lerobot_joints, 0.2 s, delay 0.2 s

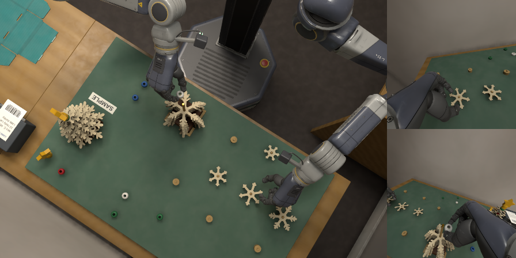R joints 40 103 -65 124 73 -85 102, 413 -33 253, 9 41 -91, 99 -12 5, 8, tips 17 29 125, 16 60 126, 6 44 69, -10 41 61, -21 40 55. L joints 78 84 -92 97 83 -44 39, 536 309 103, 10 -42 -90, -98 -19 -2, 18, tips 15 -23 124, 15 -70 125, 6 -43 74, -10 -40 67, -21 -39 59. Torso joints 513. Base. Camera 582 96 1173, -11 -5 -99, -44 90 0
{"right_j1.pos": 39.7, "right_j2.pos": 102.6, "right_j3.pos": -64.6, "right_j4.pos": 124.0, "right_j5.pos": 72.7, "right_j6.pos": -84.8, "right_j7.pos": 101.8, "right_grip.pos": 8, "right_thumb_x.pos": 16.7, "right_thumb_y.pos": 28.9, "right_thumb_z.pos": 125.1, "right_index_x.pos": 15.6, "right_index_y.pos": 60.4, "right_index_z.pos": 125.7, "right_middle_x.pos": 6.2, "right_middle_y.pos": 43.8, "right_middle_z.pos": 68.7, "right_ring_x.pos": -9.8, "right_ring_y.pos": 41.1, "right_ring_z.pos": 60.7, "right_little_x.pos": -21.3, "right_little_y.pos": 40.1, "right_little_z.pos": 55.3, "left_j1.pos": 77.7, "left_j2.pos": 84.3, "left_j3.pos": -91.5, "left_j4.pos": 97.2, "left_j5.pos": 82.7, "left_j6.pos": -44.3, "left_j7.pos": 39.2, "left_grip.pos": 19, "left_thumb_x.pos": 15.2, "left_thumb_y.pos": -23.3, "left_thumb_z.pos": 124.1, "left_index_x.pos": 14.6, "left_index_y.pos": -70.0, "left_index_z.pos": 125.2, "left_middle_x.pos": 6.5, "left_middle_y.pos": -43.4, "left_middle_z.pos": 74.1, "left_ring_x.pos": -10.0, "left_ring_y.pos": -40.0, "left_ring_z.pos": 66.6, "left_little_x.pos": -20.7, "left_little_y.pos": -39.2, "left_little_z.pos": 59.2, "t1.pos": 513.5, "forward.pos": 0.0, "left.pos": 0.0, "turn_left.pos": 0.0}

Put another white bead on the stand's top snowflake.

{"right_j1.pos": 39.7, "right_j2.pos": 102.8, "right_j3.pos": -64.3, "right_j4.pos": 123.8, "right_j5.pos": 73.0, "right_j6.pos": -84.9, "right_j7.pos": 101.7, "right_grip.pos": 0, "right_thumb_x.pos": 17.5, "right_thumb_y.pos": 34.9, "right_thumb_z.pos": 123.9, "right_index_x.pos": 16.2, "right_index_y.pos": 55.1, "right_index_z.pos": 125.0, "right_middle_x.pos": 6.1, "right_middle_y.pos": 43.6, "right_middle_z.pos": 68.9, "right_ring_x.pos": -9.9, "right_ring_y.pos": 41.3, "right_ring_z.pos": 60.4, "right_little_x.pos": -20.9, "right_little_y.pos": 40.2, "right_little_z.pos": 55.4, "left_j1.pos": 76.9, "left_j2.pos": 81.2, "left_j3.pos": -90.3, "left_j4.pos": 83.6, "left_j5.pos": 87.9, "left_j6.pos": -44.7, "left_j7.pos": 27.6, "left_grip.pos": 19, "left_thumb_x.pos": 15.4, "left_thumb_y.pos": -23.2, "left_thumb_z.pos": 124.0, "left_index_x.pos": 14.4, "left_index_y.pos": -69.8, "left_index_z.pos": 125.1, "left_middle_x.pos": 6.4, "left_middle_y.pos": -43.6, "left_middle_z.pos": 74.4, "left_ring_x.pos": -10.0, "left_ring_y.pos": -40.0, "left_ring_z.pos": 65.6, "left_little_x.pos": -21.0, "left_little_y.pos": -39.0, "left_little_z.pos": 59.2, "t1.pos": 511.7, "forward.pos": -0.1, "left.pos": 0.0, "turn_left.pos": 0.0}
